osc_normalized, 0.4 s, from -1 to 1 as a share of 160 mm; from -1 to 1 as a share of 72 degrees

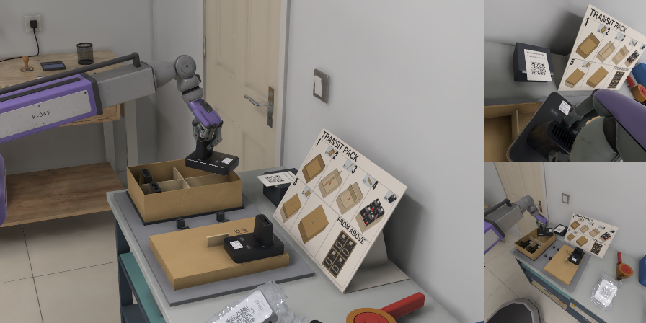R 709 115 208, -16 14 -98, 73 -65 -21, 24, tips 16 27 121, 25 66 123, 6 66 123, -7 29 64, -17 31 56. Base. Camera 219 -1667 945, 30 87 -40, 95 -31 2

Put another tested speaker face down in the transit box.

[-0.070, 0.344, -0.085, -0.011, -0.021, 0.410, 0.81, 0.000, 0.000, 0.000, 0.000, 0.000, 0.000, 0.000, 0.000, 0.000, 0.000, 0.000, 0.000, 0.000, 0.000, 0.000, 0.000, 0.000, 0.000]
